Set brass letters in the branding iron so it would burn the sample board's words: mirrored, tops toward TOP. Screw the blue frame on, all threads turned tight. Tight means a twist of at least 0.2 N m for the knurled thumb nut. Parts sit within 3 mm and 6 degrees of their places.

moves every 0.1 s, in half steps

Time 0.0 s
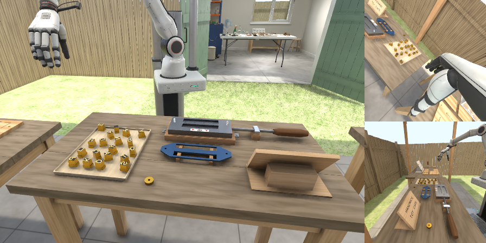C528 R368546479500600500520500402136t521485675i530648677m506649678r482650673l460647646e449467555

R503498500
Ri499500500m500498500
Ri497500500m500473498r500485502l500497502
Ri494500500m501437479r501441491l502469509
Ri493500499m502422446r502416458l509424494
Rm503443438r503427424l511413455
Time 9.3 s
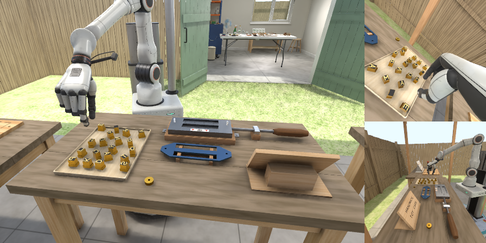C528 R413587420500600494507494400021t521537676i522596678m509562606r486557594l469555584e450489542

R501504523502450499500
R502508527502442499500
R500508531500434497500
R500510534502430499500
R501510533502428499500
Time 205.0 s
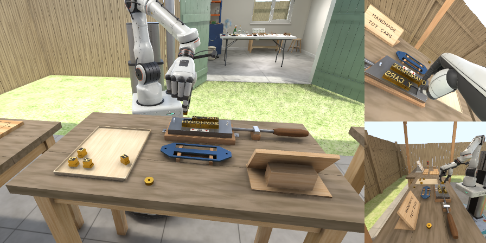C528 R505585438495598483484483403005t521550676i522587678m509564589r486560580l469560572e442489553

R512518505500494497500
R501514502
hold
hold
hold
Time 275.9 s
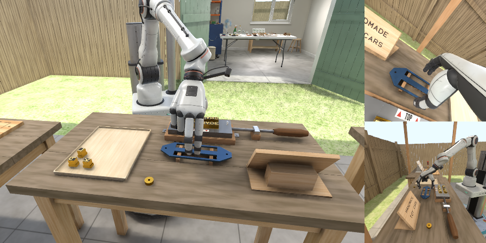C528 R510596394499600498482497402099t521506677i534627678m509627678r486557594l470555585e466495515

R498524501t500507500i500498500m500497499r500500499l501500499
R498534501t500503500m500498500r501500500l501500500
R497534503t500504500m500498500
R497530503499502498500t500498500i500498500m500499500r500500501
R497522503
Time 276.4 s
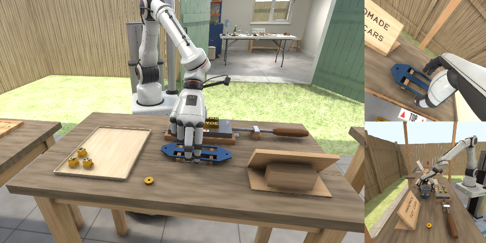C528 R510605394500600498482498402092t522511677i534625678m509624678r486557594l470555585e467496512

R498510501
hold
hold
Rt500503500i500498500m500497500
Rt500505500i500495500m500495500
Rt500505500
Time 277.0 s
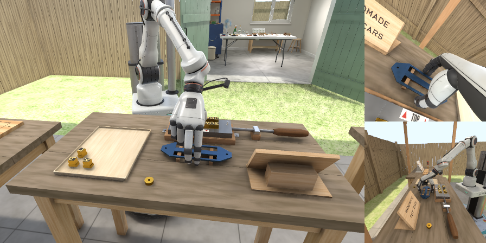C528 R510606394500600497482497402089t522511677i533622678m509621678r486557594l470555585e468496512

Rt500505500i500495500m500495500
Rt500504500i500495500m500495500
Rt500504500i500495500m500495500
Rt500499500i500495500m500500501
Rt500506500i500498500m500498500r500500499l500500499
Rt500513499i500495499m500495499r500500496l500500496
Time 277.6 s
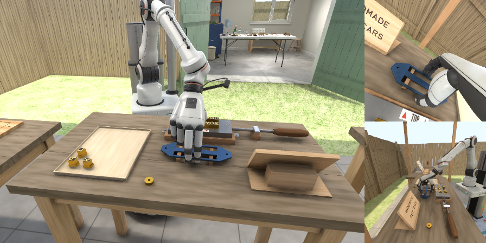C528 R510606394500600497481497402079t522516677i534616678m509617678r486557594l470555584e468496512

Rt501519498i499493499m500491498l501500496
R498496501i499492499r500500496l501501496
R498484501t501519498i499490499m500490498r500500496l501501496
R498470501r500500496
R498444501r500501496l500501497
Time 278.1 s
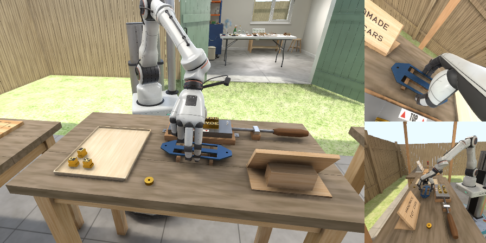C528 R510603394500600497481497402077t522518676i533615678m509616678r486557587l470557578e467496513

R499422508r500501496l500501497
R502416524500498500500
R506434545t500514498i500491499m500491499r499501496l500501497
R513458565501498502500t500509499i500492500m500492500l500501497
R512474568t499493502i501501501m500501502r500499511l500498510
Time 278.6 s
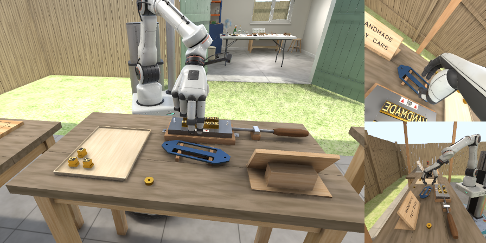C528 R512585405499600496483496402039t522541674i533601677m509601676r486558582l469558574e462492524

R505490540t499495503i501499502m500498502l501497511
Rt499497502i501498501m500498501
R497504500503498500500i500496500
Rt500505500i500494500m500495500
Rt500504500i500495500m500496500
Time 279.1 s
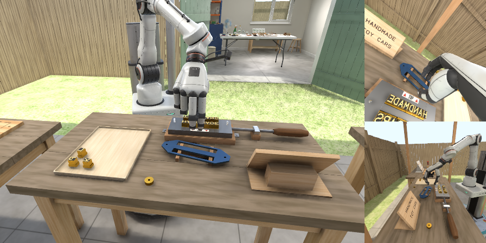C528 R513585408499600497484497401040t521537677i534598678m509598678r486557594l470555585e461491527

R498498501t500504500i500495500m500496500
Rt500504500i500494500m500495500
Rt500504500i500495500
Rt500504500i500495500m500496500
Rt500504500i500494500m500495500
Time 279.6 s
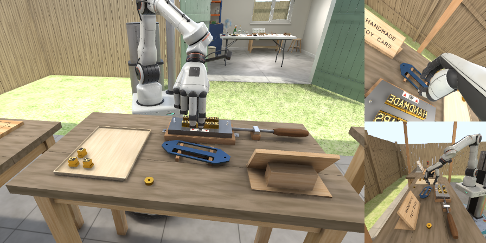C528 R513585408499600497484497401026t522543677i534590678m509592678r486557594l470555585e461491527

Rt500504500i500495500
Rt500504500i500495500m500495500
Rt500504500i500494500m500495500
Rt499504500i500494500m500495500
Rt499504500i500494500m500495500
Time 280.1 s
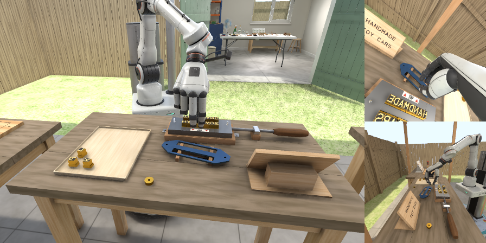C528 R513585408499600497484497401012t521549677i534581678m509584678r486557594l470555585e461491527

Rt500504500i500494500m500495500
Rt500504500i500494500m500495500
Rt500505500i500494500m500495500
Rt500499500i500505499m500502500
R495504494500504500500t500492500i500513499m500509500
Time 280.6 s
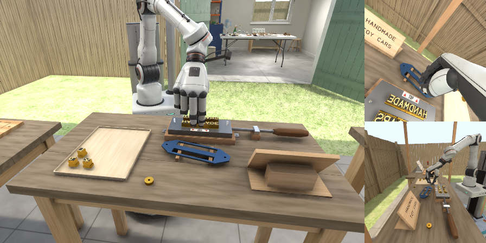C528 R513585407499600497483497401003t521554677i534576678m509580678r486557594l470555585e461491527

R493510482500510500500t500485500i500518501m500515500
R489522465500516500500t500482500i500519500m500517500
R485530450499522498500t500482500i500518500m500518500
R483536452499524498500t500482500i500518499m500518500
R488532461500518500500t500482500i500518500m500518500
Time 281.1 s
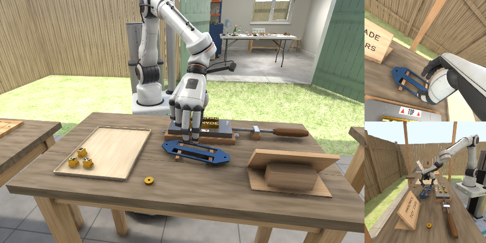C528 R510593397500600498466498406058t521528677i534606678m509607678r486557594l470555585e466494517

R492524478498510501500t500481500i500518500m500518500
R496518493498504501500t500481500i500518500m500518500
R498508501
hold
hold
hold
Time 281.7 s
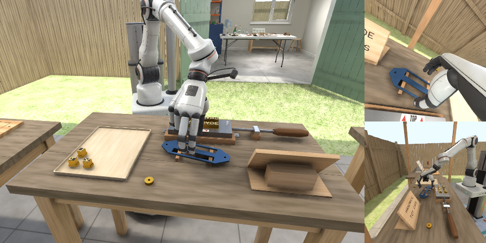C528 R509596395499600498464497407100t521506677i534627678m509627678r486557594l470555585e468496513

hold
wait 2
R498510504t500501500i500499500
R498524504499500498500t500505500i499496500m500497500r500500499l500500499
R498534504t500502500i500497500m500498500r499500500l500500499
R500534503t500503500m500498500
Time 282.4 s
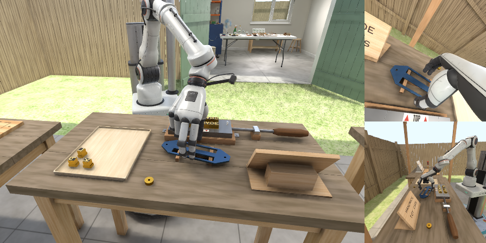C528 R509602395499600497464497407095t521509677i534624678m509625678r486557594l470555584e469497512

R498530501t500510500i500495500m500495500r500501497l500501497
R498522501t500502500i500498500m500498500r501500500l501500500
R497512503t500499500i500501500r500500501l500500501
hold
Rm500501500l500500501
Rt500502500i500496500m500497500
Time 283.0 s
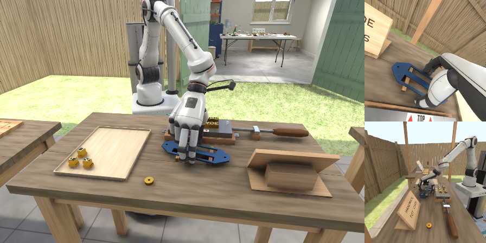C528 R509606395499600497464497407092t521510677i534624678m509623678r486557594l469555585e470497510

Rt500504500i500494500m500495500
hold
Rt500504500i500495500m500495500
Rt500504500i500495500m500495500
Ri500495500m500495500
Rt500499500i500501500m500501500
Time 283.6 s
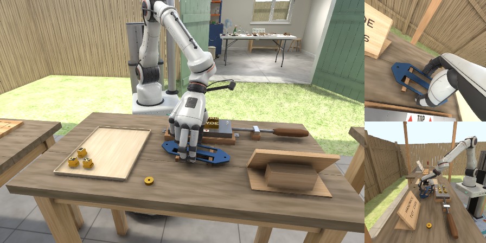C528 R509606395499600497464497407079t521515677i534616678m509616678r486557594l470555585e470497510

Rt500506500i499498500m500498500r500500499l500500499
Rt501513499i499494500m500495499r500500496l501500496
Rt501518498i499491499m500491498l501501496
Rr500500496l501501496
Rt501518498i500489499m500490498r500500496l501501496
Rr500500496
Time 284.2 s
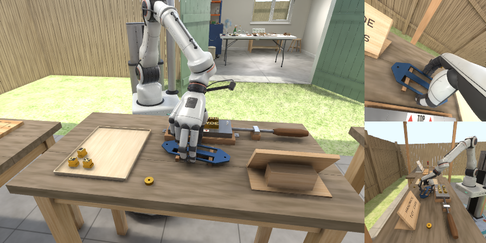C528 R509606395499600497464497407077t521517676i534615678m509615678r486557589l470556580e470497510

Rr500501496l501501497
Rr500501496l500501497
R498496501
R498492501r500501496l500501497
R498488501
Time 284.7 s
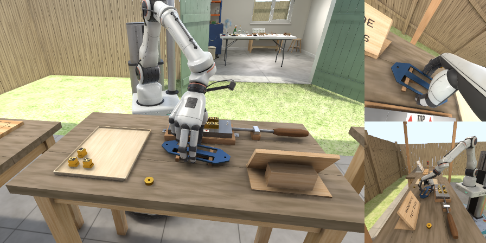C528 R509606395499600497463497407077t521517677i534615678m509615678r486558583l470558575e470497510

R498482501r500501497l500501497
R498478501r499502498l500501498
R498476501
R498472501
R498470501r500502499
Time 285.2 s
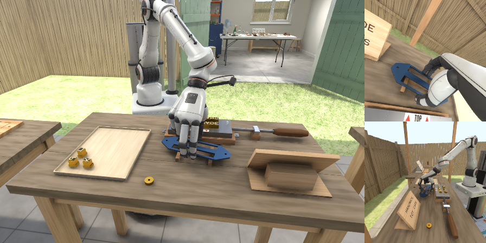C528 R509602395499600497463497407077t521517677i534615678m509615678r485560580l469559572e469497512

R498472501
R498482501
hold
hold
hold
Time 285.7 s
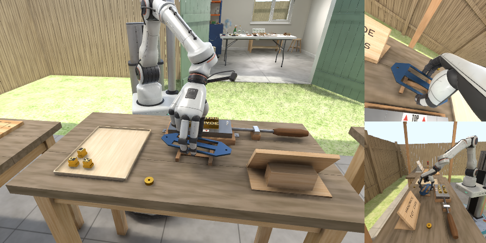C528 R509599395499600497464497407077t521517677i534615678m509615678r486561579l469559572e468496513

hold
R497482503
R498466504
R503448519500498500500
R507442539500494500500
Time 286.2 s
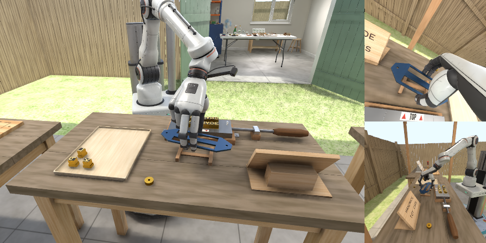C528 R510593396499600497464497407077t521517677i534615678m509615678r486561579l469559572e467495515

R510454562500488500500
R515472577502486499500
R514488582502486499500
R516494581502486499500
R514498579502486499500
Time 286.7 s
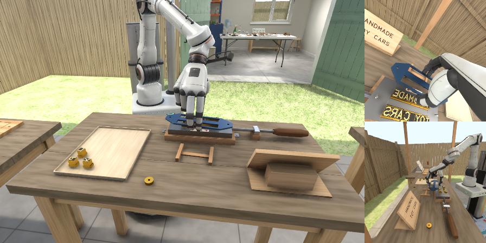C528 R514587416500600497476497403077t521517677i534615678m509615678r486561579l469559572e459490531

R515498574502486499500
R512502568502488499500
R511508556502490499500
R505514535
R500514513
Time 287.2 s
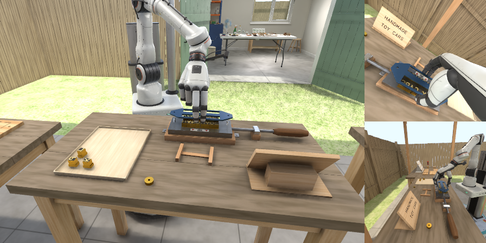C528 R517589432501600496485496401077t521517677i534615678m509615678r486561579l469559572e453489541

R498508501
hold
hold
hold
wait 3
R499502498500498500500
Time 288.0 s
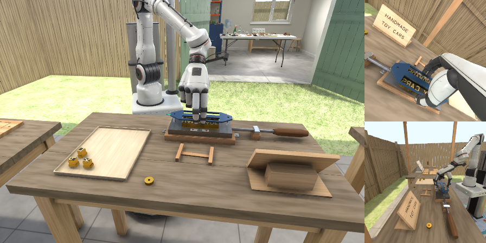C528 R517591432501600497485497401077t521517677i534615678m510615678r486561579l469559572e453489540

R497510497
R496512498500498500500
R497506500
R497500503
hold
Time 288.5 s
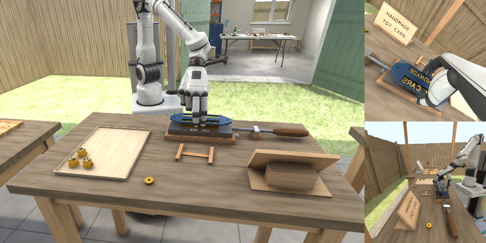C528 R517594431501600497486497401077t521517677i534615678m510615678r486561579l469559572e454489539

R497496500
R500496497
R502496499
R503496503
R500496506
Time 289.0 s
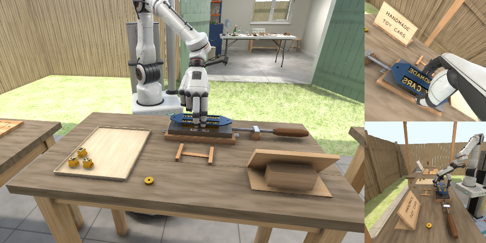C528 R517594431501600497486497401077t521517677i534615678m509615678r486561579l469559572e455489539

R497496505
R497498503
R497500500
R497504500
R497508500
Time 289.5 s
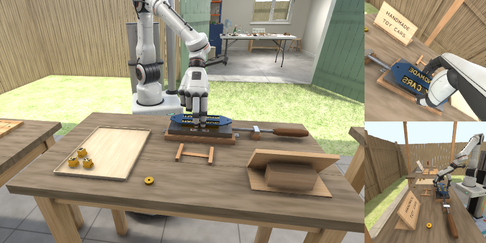C528 R517595431501600497486497401077t522517677i534615678m509615678r486561579l469559572e455489539

hold
hold
hold
R498486501
R498478501
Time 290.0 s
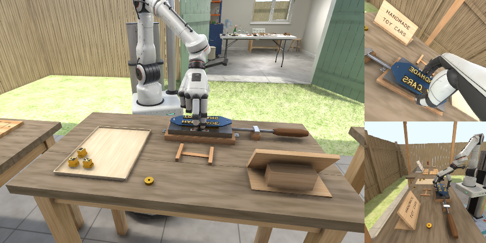C528 R517596431501600497486497401077t522517677i534615678m509615677r486561579l469559572e455489539

R498474501
R498478501
R498486501
R498492501
hold
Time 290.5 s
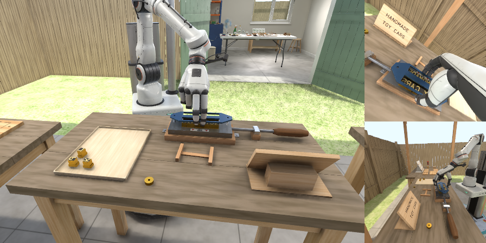C528 R517592431501600497486497401077t522517677i534615678m509615677r486561579l469559572e454489540

hold
hold
hold
hold
R498500501500500503500
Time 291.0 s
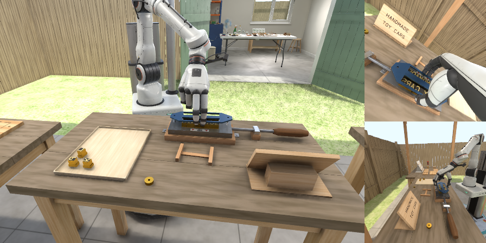C528 R517592431501600497486497401077t522517677i534615678m509615677r486561579l469559572e454489540

R500504500501502507500
R500506500
R498504501
R497500503
R496498501
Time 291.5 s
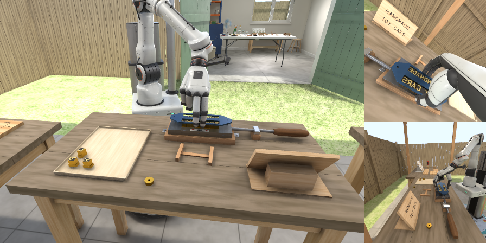C528 R517594431497600497486497401077t522517677i534615678m509615677r486561579l469559572e455489538

R496496498
R500496497t502519498i499491499m499491499
R503496500
R503496503
R500496506
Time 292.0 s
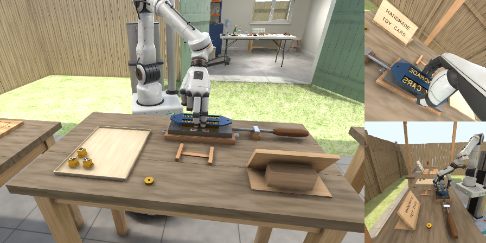C528 R518594431497600498486497401077t521517677i534615678m509615678r486561579l469559572e456489538

R498498507
R497498503
R497500500
R497504500
R497506500
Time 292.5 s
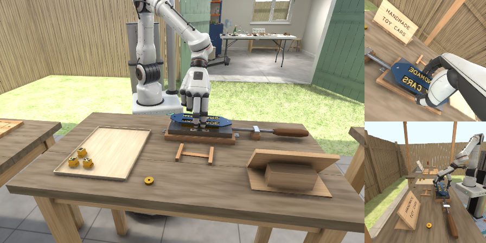C528 R517595431497600497486497401077t522517677i534615678m509615678r486561579l469559572e456489538

hold
R498502501
hold
hold
R498498501t501514499i499493500m500493499
Rt500505500i500498500m500498500
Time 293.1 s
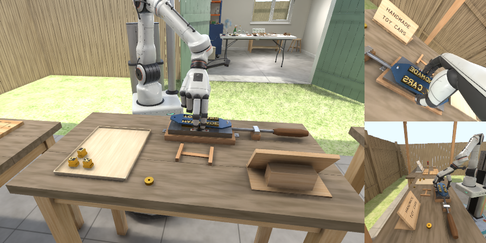C528 R517596431497600497486497401077t522517677i534615678m509615678r486561579l469559572e456489537

Rt500499500i500501500m500501500
Rt500499500i500501500m500501500
Rt500499500i500502500m500502500
Rt500497500i500503500m500503500
Rt500495500i500506500m500506500r500499502l500499502
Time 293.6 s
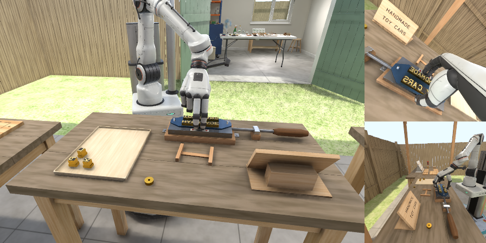C528 R518596431498600497486497401081t521515677i534617678m509617678r486561579l469559572e456489537

hold
Rt500498500i500503500m500503500r500497508l501497507
Rr500498505l501498505
R497498500r500496506l501498508
R497486500r500497505
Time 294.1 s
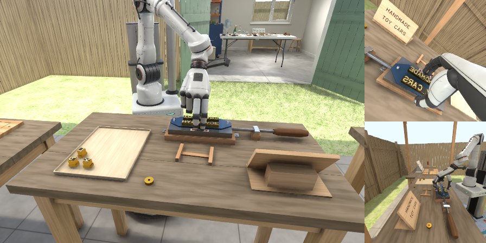C528 R517596431498600497486497401089t521511677i534621678m509622678r486558587l469556579e456489537

R498472501l501499505
R498458501r500500503
R498450501r500501502l501500502
R498458501r500501502
R498476501r500501502
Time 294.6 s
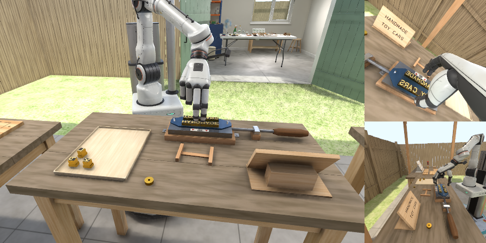C528 R517586431498600497486497401089t521511677i534621678m509622678r486556592l470555584e453489540

R500488500
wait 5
R497500500
hold
R497500500
hold
hold
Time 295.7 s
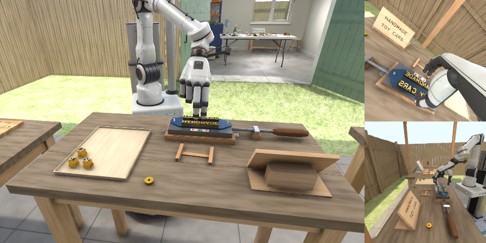C528 R517585431498600497486497401089t521511677i534621678m509622678r486557593l470556585e453489540

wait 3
Rt500499500i499502500m500499500
Rt500494501i497508502m499483494
Rt500484501i493514501m498453471
Rt500479499i492521499m499445445
Rt500480498i491518497m501462438
Ri494512497m502485458
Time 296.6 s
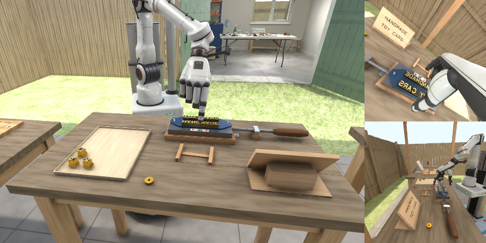C528 R517585431498600497486497401093t521490676i525645678m508565625r486557593l470556585e453489540

hold
Rm500499494
hold
hold
hold
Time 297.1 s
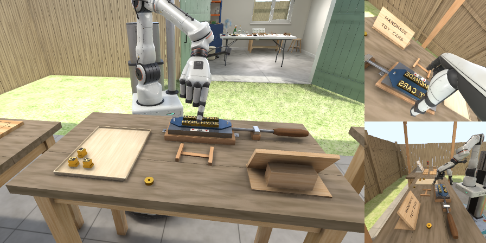C528 R517585431498600497486497401098t521484675i522645677m508562605r486557593l470556585e453489540

R509500495500498500500t500508502i499496501
R522500489t500514502i499491501
R537500482500498500500t500516501i500489500
R548500476500496500500t500512500i500492499
R553502473499496498500t500509499
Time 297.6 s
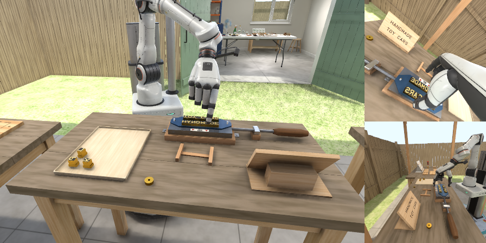C528 R527585426497600498488497401073t521502677i521631679m508562605r486557593l470556585e459489535

R555502472499496498500t500511500i500495499
R553500473499496498500t500512500i500490500
R553500473500496497500t500512500i500488500
R553500473500496497500t500510499i500488500
R553500473499496498500t500509495i500489495
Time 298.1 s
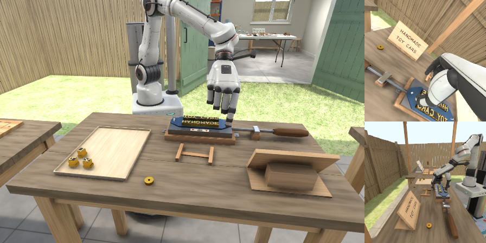C528 R542586419498600498492498400049t521519676i521617678m508562605r486557593l470556585e469493525

R552500475499496498500t500509489i500488488
R552500475497496497500t501509484i502488481
R552500475497496497500t500505489i502489483
R552500475499496498500t501504490i502492490
R552500472499496498500t502507493i501497497
